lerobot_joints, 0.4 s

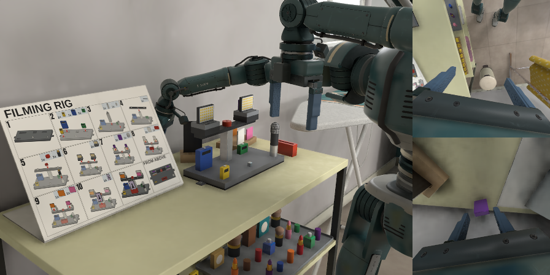R joints 73 72 -86 53 -95 64 -150, 468 -677 78, 19 -20 -96, 72 69 0, 54. L joints 113 12 -89 88 -67 96 -103, 416 -12 324, 0 0 -100, 0 100 0, 110. Torso joints 490. Base. Camera 973 662 534, -45 -85 -29, -89 46 1
{"right_j1.pos": 73.5, "right_j2.pos": 72.4, "right_j3.pos": -85.6, "right_j4.pos": 53.5, "right_j5.pos": -95.3, "right_j6.pos": 63.9, "right_j7.pos": -150.5, "right_grip.pos": 49, "left_j1.pos": 113.3, "left_j2.pos": 12.1, "left_j3.pos": -89.5, "left_j4.pos": 87.9, "left_j5.pos": -67.3, "left_j6.pos": 96.0, "left_j7.pos": -102.8, "left_grip.pos": 100, "t1.pos": 489.5, "forward.pos": 0.0, "left.pos": 0.0, "turn_left.pos": 0.0}

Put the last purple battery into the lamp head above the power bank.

{"right_j1.pos": 69.3, "right_j2.pos": 67.6, "right_j3.pos": -85.4, "right_j4.pos": 44.8, "right_j5.pos": -92.2, "right_j6.pos": 59.6, "right_j7.pos": -154.6, "right_grip.pos": 49, "left_j1.pos": 113.3, "left_j2.pos": 12.1, "left_j3.pos": -89.5, "left_j4.pos": 87.9, "left_j5.pos": -67.3, "left_j6.pos": 96.0, "left_j7.pos": -102.8, "left_grip.pos": 100, "t1.pos": 489.6, "forward.pos": 0.0, "left.pos": 0.0, "turn_left.pos": 0.0}
